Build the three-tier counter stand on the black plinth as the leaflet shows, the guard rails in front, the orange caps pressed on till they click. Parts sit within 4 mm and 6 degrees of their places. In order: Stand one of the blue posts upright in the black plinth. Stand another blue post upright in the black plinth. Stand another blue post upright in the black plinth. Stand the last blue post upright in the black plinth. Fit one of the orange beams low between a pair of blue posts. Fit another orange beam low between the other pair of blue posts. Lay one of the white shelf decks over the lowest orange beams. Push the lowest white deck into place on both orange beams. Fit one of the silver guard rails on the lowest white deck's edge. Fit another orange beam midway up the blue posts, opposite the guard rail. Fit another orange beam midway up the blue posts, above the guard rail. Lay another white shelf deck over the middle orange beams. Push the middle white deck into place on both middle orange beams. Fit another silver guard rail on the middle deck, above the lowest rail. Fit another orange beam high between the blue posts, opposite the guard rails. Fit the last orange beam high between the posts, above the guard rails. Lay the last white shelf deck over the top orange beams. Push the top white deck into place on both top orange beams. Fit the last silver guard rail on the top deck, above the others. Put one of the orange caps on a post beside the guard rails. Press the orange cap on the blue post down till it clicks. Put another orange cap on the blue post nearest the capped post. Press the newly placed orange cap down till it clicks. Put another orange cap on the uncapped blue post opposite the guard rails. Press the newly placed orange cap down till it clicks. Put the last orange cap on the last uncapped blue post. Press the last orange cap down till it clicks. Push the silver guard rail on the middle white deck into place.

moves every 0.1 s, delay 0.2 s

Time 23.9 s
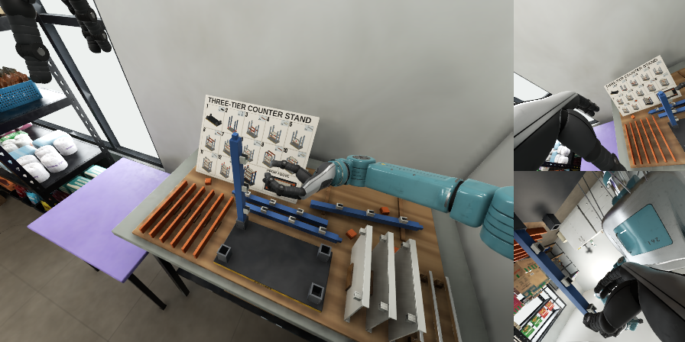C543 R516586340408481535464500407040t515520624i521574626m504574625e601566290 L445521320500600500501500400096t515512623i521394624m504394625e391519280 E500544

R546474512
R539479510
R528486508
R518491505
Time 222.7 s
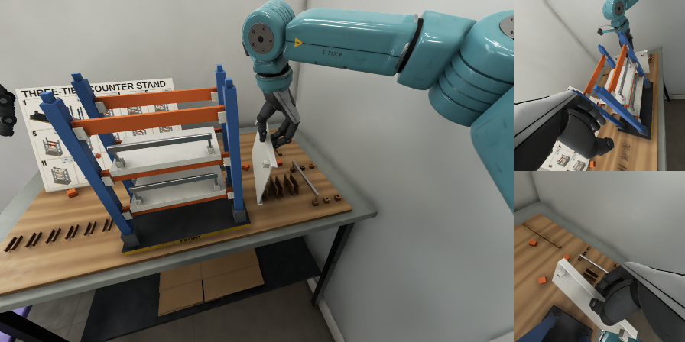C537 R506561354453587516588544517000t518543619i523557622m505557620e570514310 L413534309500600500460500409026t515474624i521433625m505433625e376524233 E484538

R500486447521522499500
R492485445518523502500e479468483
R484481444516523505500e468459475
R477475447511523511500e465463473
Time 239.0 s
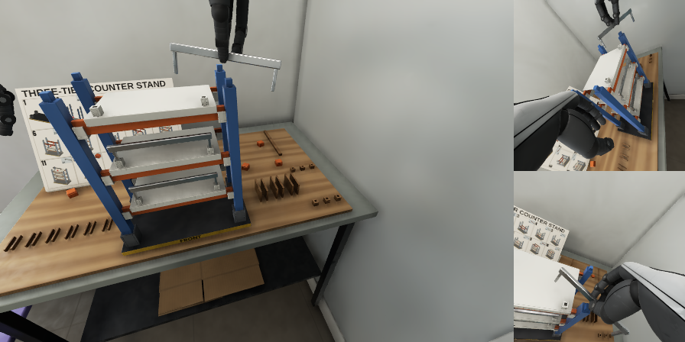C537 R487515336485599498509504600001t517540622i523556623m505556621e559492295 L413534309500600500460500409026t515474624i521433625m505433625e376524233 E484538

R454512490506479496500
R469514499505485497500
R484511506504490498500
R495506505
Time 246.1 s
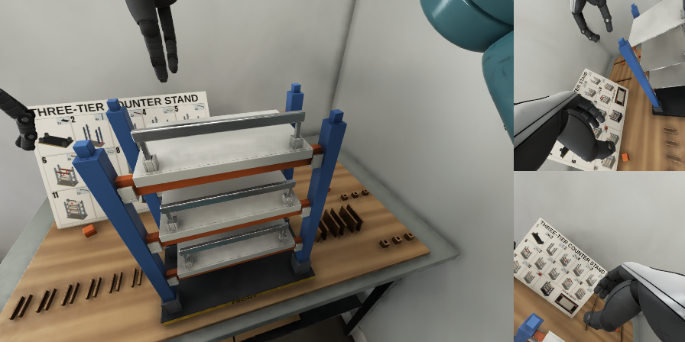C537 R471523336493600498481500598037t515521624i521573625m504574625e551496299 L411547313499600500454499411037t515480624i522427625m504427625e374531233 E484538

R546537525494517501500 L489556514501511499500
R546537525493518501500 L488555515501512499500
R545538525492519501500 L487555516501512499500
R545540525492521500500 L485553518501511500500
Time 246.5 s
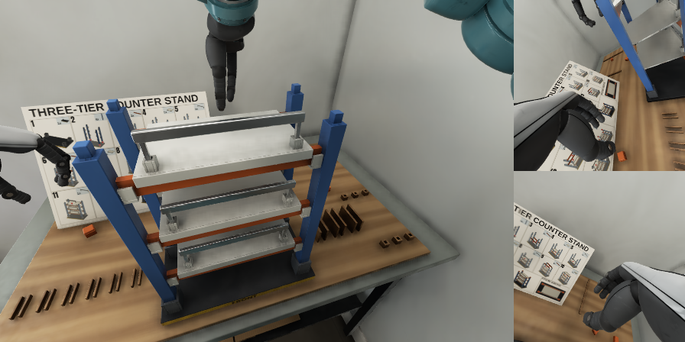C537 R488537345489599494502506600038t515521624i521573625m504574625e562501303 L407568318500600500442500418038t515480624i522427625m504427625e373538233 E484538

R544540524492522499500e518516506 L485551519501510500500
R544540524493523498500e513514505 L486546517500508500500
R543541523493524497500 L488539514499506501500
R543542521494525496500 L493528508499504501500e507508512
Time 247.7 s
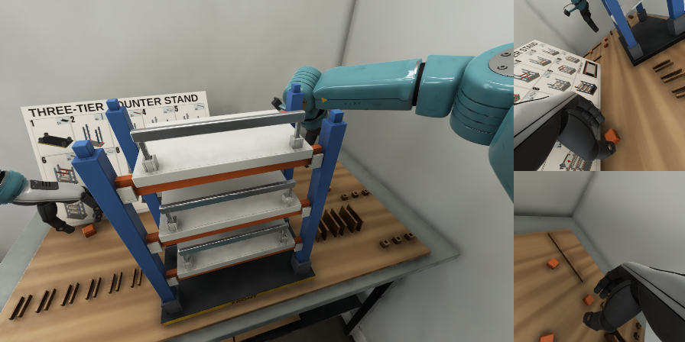C537 R543590370493599492590510542038t515521624i521573625m504574625e575525313 L397604329500600500425500433038t515480624i522427625m504427625e379553245 E484538

R510519498502505498500
R504509499
hold
R500500500
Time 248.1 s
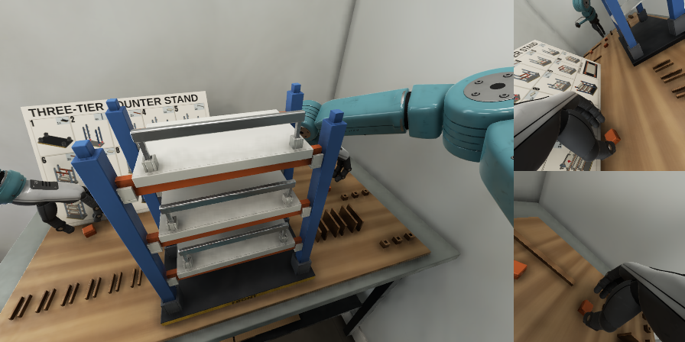C537 R553603370500600500597500524038t515521624i521573625m504574625e576531314 L397604329500600500425500433038t515480624i522427625m504427625e379553245 E484538

hold
hold
R500503500
R500507500
R500512500
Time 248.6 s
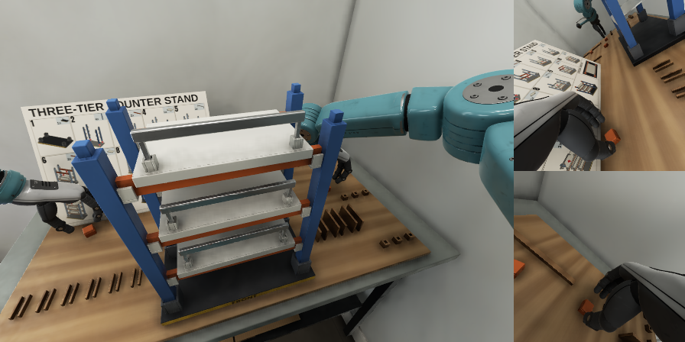C537 R553604370500600500597500524038t515521624i521573625m504574625e576531314 L397604329500600500425500433038t515480624i522427625m504427625e379553245 E484538

R499514500
R499513499
R500510499500501500500
hold
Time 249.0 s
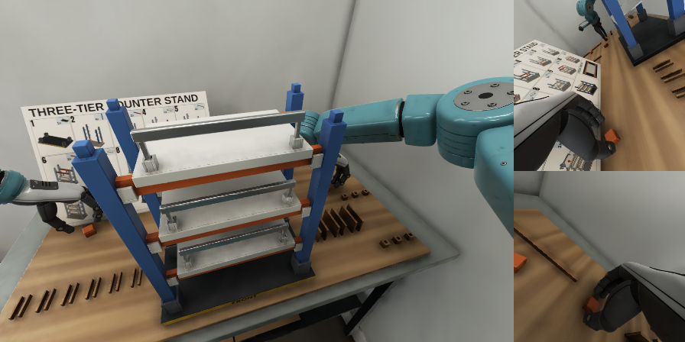C537 R553608370500600500597500524038t515521624i521573625m504574625e576534315 L397604329500600500425500433038t515480624i522427625m504427625e379553245 E484538

hold
hold
Rt500506500i500495500m500494500
Rt500511500i500489500m500489500
Rt500502500i500499500m500499500
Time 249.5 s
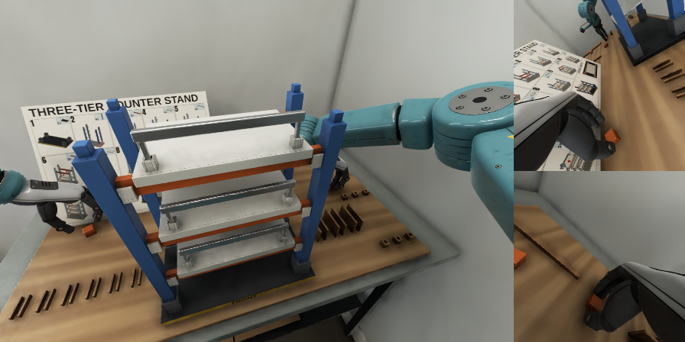C537 R553610370500600500597500523038t515521624i521573625m504573625e575535315 L397604329500600500425500433038t515480624i522427625m504427625e379553245 E484538

Rt500508498i499496499m500498499
Rt500503500i500496500m500496500
Rt500504499i500496500m500497500
Rt501508498i500494499m500497499
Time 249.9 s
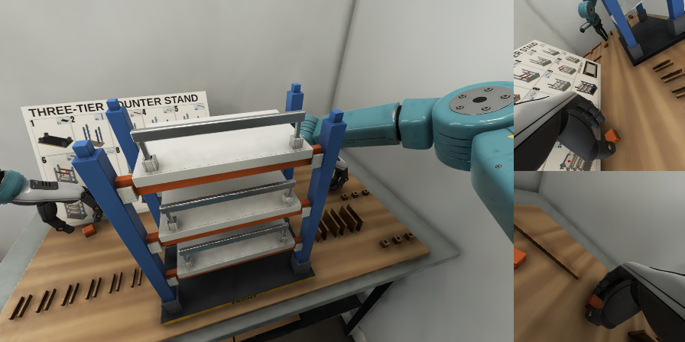C537 R553610370500600500597500523023t515529624i521567625m504568625e575535315 L397604329500600500425500433038t515480624i522427625m504427625e379553245 E484538

Rt501516495i499491497m500496498
R500497500
R500491500t501515495i499490496m500494498
R500484500501500500500
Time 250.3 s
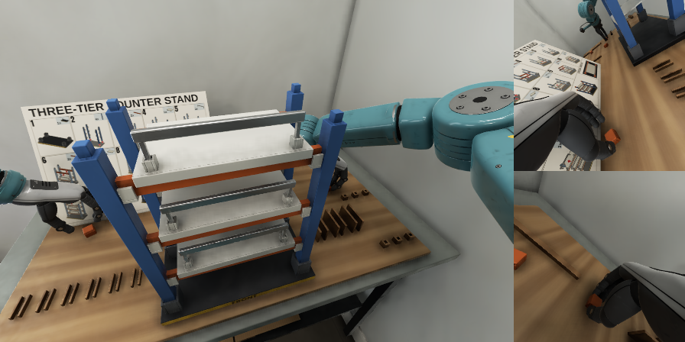C537 R553610370500600500597500523017t515532623i521564625m504565625e575535315 L397604329500600500425500433038t515480624i522427625m504427625e379553245 E484538

R500480500501501500500i500489497
R500478499503506502500e504486496
R499478497507512506500
R498477494510518508500
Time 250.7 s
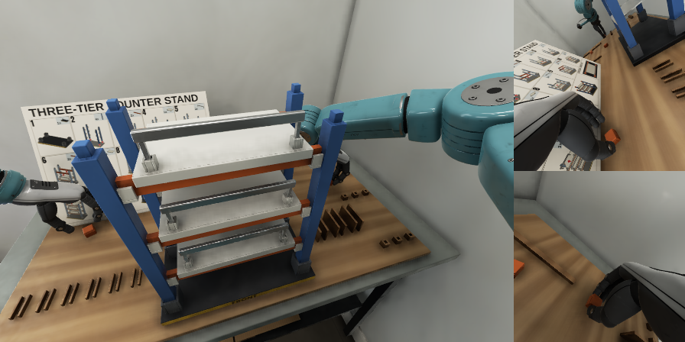C537 R553603370499600501598500522017t515532623i521564625m504564625e577532314 L397604329500600500425500433038t515480624i522427625m504427625e379553245 E484538

R496475491512522510500
R494474489511524511500
R494474488510525511500
R494475488509526511500
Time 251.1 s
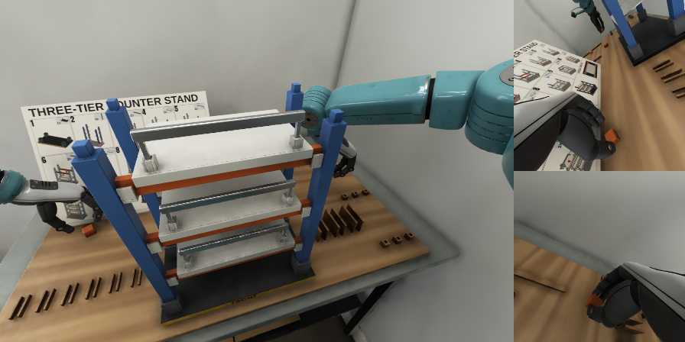C537 R552593367489598518599512495017t515532623i521564625m504564625e581527312 L397604329500600500425500433038t515480624i522427625m504427625e379553245 E484538

R494476487508526511500
R493476486507527511500
R493477486505527510500
R493476486504527510500e505490494
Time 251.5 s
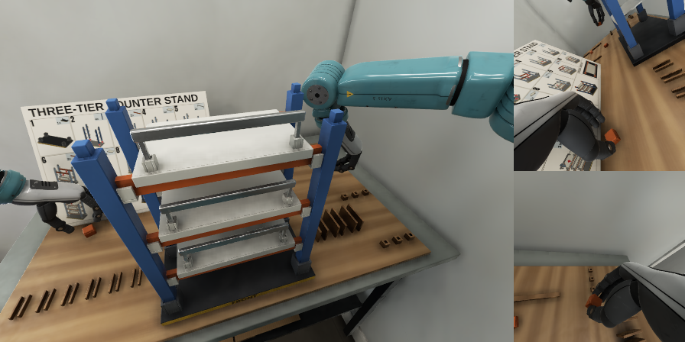C537 R549582363484592536587530462017t515532623i521564625m504564625e586523309 L397604329500600500425500433038t515480624i522427625m504427625e379553245 E484538

R493477485504527511500e505487493
R493476485503528511500e505488493
R493476485501528510500e505492494
R492475485500528510500
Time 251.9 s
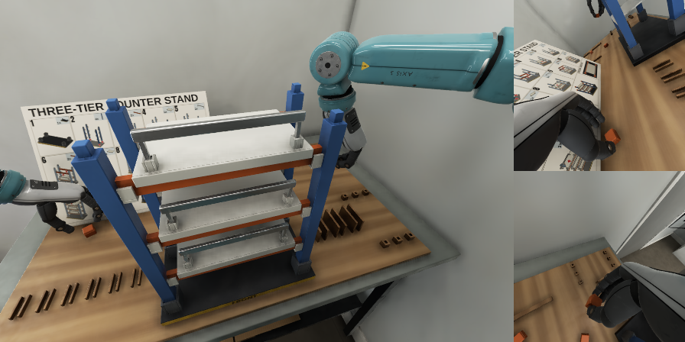C537 R546572357487587548560546434017t515532623i521564625m504564625e589518306 L397604329500600500425500433038t515480624i522427625m504427625e379553245 E484538

R492475484500528510500
R492475484499528510500
R492475483498528510500
R492474483497528509500
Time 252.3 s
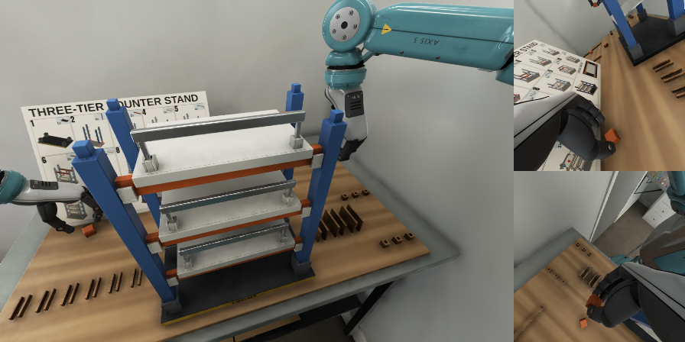C537 R543561350495585552522552417017t515532623i521564625m504564625e591515304 L397604329500600500425500433038t515480624i522427625m504427625e379553245 E484538

R491473482497528509500
R491472482496528509500
R491472481495527509500e504487490
R490471480494527509500
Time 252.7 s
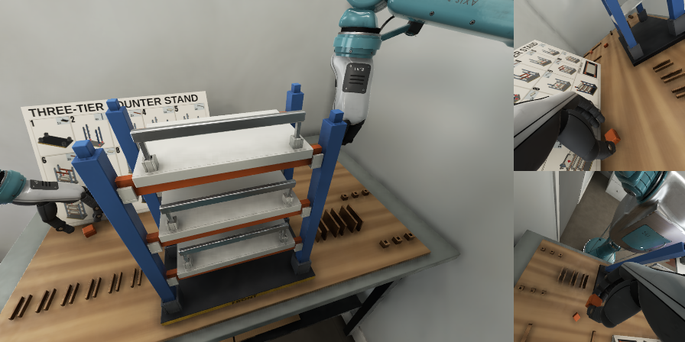C537 R540550343504587549479549415017t515532623i521564625m504564625e593511301 L397604329500600500425500433038t515480624i522427625m504427625e379553245 E484538

R490470478493527509500
R490470477491527509500 L500500500
R489469476490527510500
R489467474489526510500
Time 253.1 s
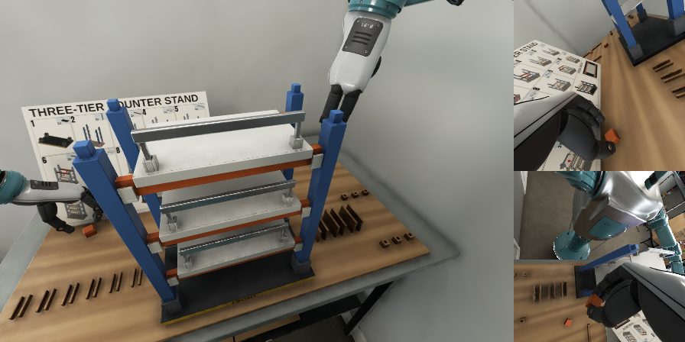C537 R535536332511593536438534429017t515532623i521564625m504564625e596506295 L397604329500600500425500433038t515480624i522427625m504427625e379553245 E484538

R488466470488525510500
R486468468487524509500
R485471466486523509500e508498492
R486478468487518508500e508505497
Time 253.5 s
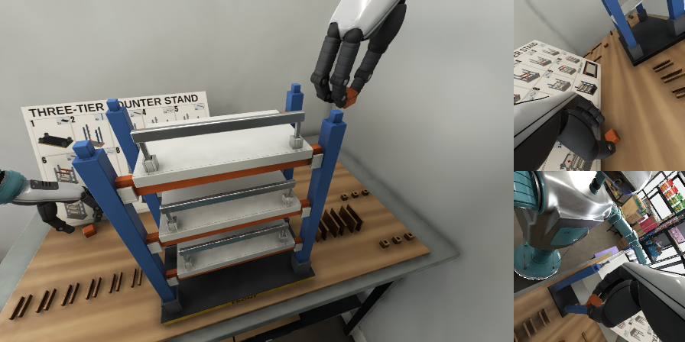C537 R531524321507598519415516450017t515532623i521564625m504564625e598503292 L397604329500600500425500433038t515480624i522427625m504427625e379553245 E484538

R488489474489513506500e508507499
R491500482493507504500
R494507488
R497509494
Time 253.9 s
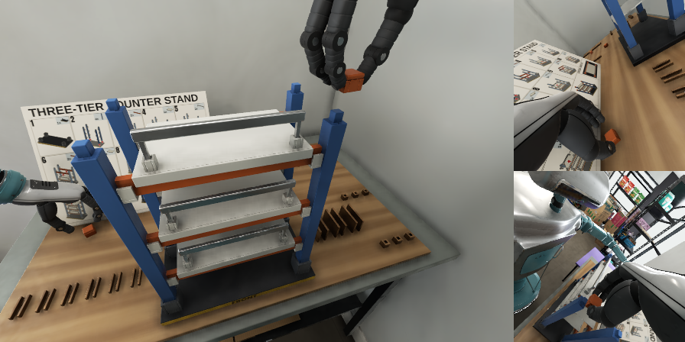C537 R525516308500600501404500471017t515532623i521564625m504564625e601503289 L397604329500600500425500433038t515480624i522427625m504427625e379553245 E484538

R499506499500500500500
hold
hold
hold
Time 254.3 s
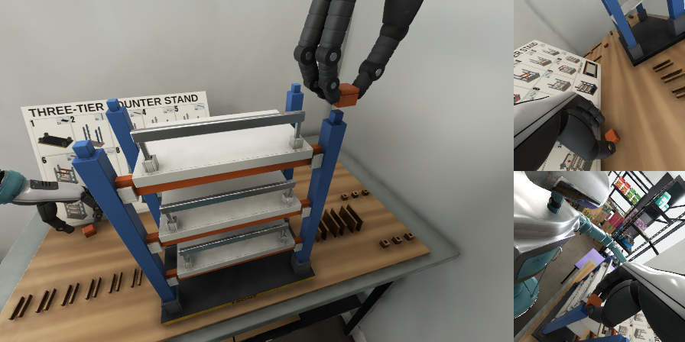C537 R524519305499600500404499472017t515532623i521564625m504564625e603505289 L397604329500600500425500433038t515480624i522427625m504427625e379553245 E484538

hold
R500502501499501500500
R500504502499502501500
R500505502499502501500
R500505502
R500505501499501500500
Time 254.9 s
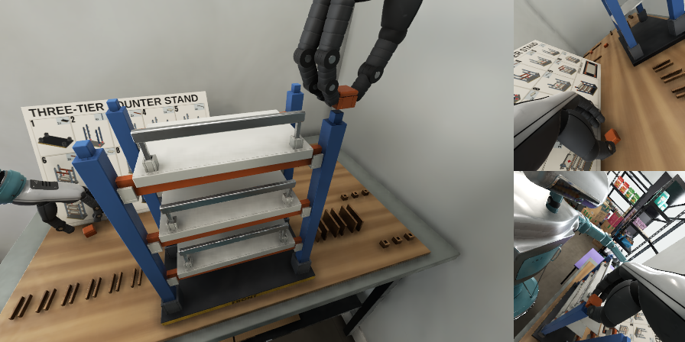C537 R524520306498600499404498473017t515532623i521564625m504564625e603505289 L397604329500600500425500433038t515480624i522427625m504427625e379553245 E484538

R500505500
R500505500
R500505500
R500505500
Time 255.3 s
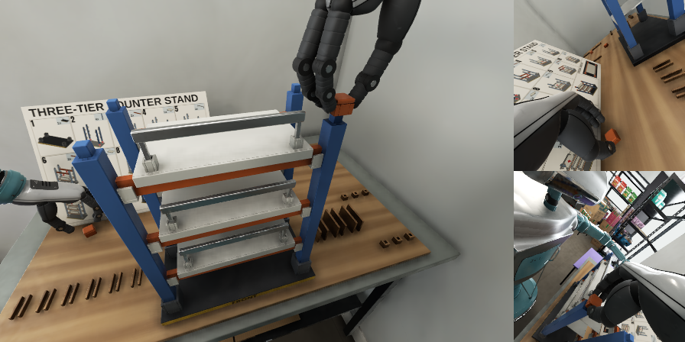C537 R524522306498600498403497475017t515532623i521564625m504564625e604507289 L397604329500600500425500433038t515480624i522427625m504427625e379553245 E484538

R500504500
R500503500
hold
hold
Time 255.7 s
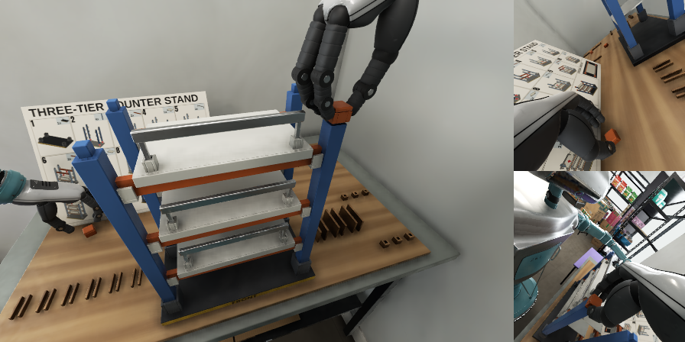C537 R524524306498600498403497475017t515532623i521564625m504564625e605507290 L397604329500600500425500433038t515480624i522427625m504427625e379553245 E484538

Rt502511497i499492497m500496499
Rt500503500i500498500m500499500
Rt500499500i500501500m500501500
Rt500499500i500501500m500502500
Rt500498500i500502500m500502500
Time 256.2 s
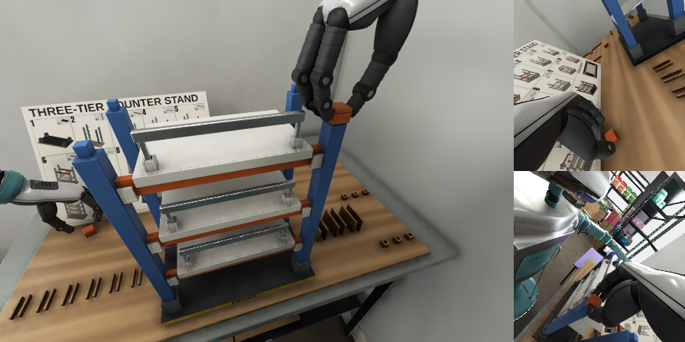C537 R524524306498600498403497475018t515532624i521564625m504565625e605508290 L397604329500600500425500433038t515480624i522427625m504427625e379553245 E484538

Rt500498500i500502500m500503500
Rt500494500i500505500m500504500
Rt500494500m500504500
hold
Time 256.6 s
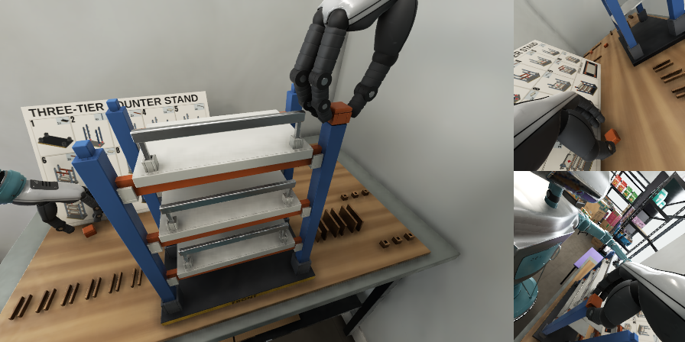C537 R524524306498600498403498475025t515528624i521568625m504569625e605508290 L397604329500600500425500433038t515480624i522427625m504427625e379553245 E484538

Rt500497500
R500499500i500501500
R500495500
R499490500
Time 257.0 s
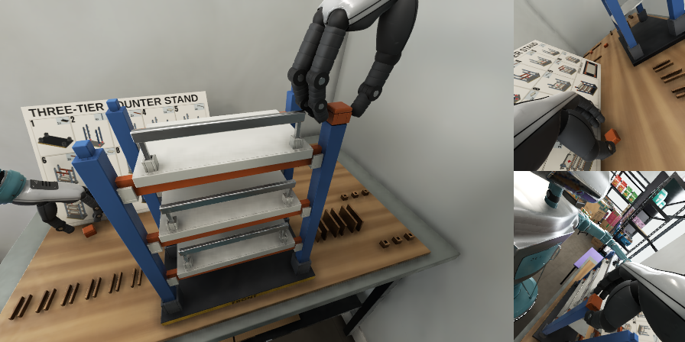C537 R524524306498600498403497475033t515523624i521571625m504571625e605508290 L397604329500600500425500433038t515480624i522427625m504427625e379553245 E484538

R497488499
R494488498
R489493497
R485498496
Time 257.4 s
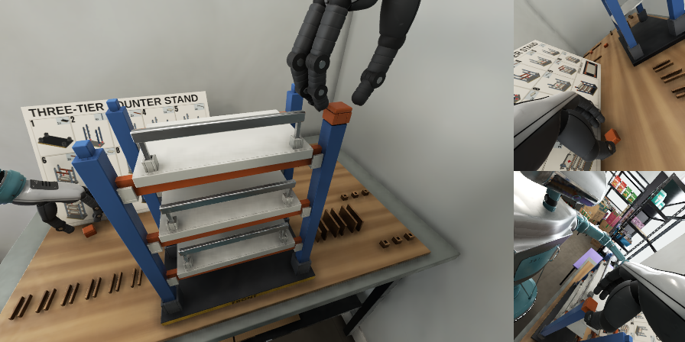C537 R523520306498600498403497475033t515523624i521571625m504571625e604506290 L397604329500600500425500433038t515480624i522427625m504427625e379553245 E484538

R487502497
R492505498
R496506499
R499506500
